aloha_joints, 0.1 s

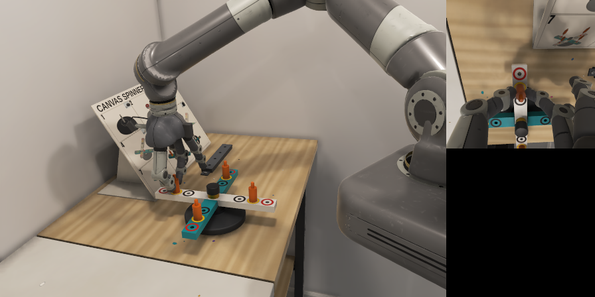R joints 20 57 67 101 141 -78 -30, 569 230 97, 3 -3 -100, 49 -87 4, 14, tips 0 -20 176, 30 99 175, 0 17 178, -30 99 175. Torso joints 760. Base. Camera -154 606 508, 74 -55 -39, -61 -79 -6
[0.356, 0.994, 1.166, 1.764, 2.462, -1.354, -0.528, 0.09, 0.000, -0.020, 0.176, 0.030, 0.099, 0.175, 0.000, 0.017, 0.178, -0.030, 0.099, 0.175, 0.760, 0.000, 0.000, 0.000]

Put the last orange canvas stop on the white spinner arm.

[0.356, 0.993, 1.166, 1.765, 2.461, -1.352, -0.528, 0.11, 0.000, -0.022, 0.176, 0.030, 0.099, 0.175, 0.000, 0.019, 0.178, -0.030, 0.099, 0.175, 0.760, 0.000, 0.000, 0.000]
